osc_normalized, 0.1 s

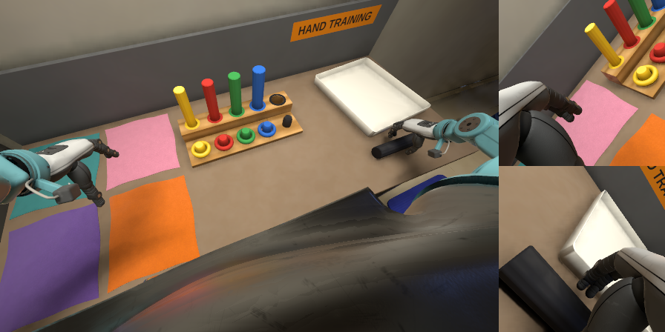R 281 -687 845, -1 -17 -99, 100 -2 0, 66, tips 15 6 124, 21 87 126, 4 87 126. L 398 197 1032, 0 0 -100, -97 26 0, 96, tips 15 12 123, 21 -106 124, 4 -106 125. Base. Head -22 61. Camera 108 -25 1409, 45 -18 -87, -38 -93 0

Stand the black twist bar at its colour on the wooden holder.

[0.000, -0.003, -0.027, 0.000, 0.000, 0.000, -0.37, 0.000, 0.000, 0.000, 0.000, 0.000, 0.000, 0.000, 0.000, 0.000, 0.000, 0.000, 0.000, 0.000, 0.000, 0.000, -1.00, 0.000, 0.000, 0.000, 0.000, 0.000, 0.000, 0.000, 0.000, 0.000, 0.000, 0.000, 0.000, 0.000, 0.000]
